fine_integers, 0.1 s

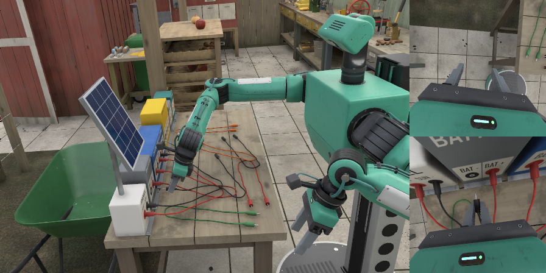R 695 -15 908, 42 -6 -91, -12 -99 0, 14. L 397 449 1033, 41 -10 -91, -25 -97 0, 66. Base. Camera 647 1039 1610, -8 -90 -44, -99 12 -8
69490,-1471,90816,30315,-1860,6725,1354,39707,44875,103341,29918,-3790,6646,6626,0,0,0

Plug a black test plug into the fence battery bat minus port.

70759,-1667,90766,30313,-1823,6789,0,39686,44893,103347,29916,-3794,6653,6626,1,2,1
